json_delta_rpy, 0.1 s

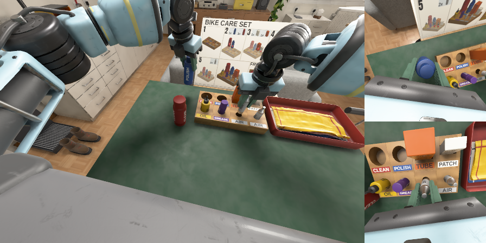R 569 -142 99, 17 2 -99, 13 -99 0, 21. L 690 90 158, 31 -15 -94, -46 -89 -1, 41. Base. Head 12 52. Camera 197 16 415, 60 13 -79, 21 -98 0

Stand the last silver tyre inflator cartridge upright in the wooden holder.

{"right": {"position": {"x": 0.0, "y": 0.0, "z": -2.6}, "grip": 0.16}, "left": {"grip": 0.34}}
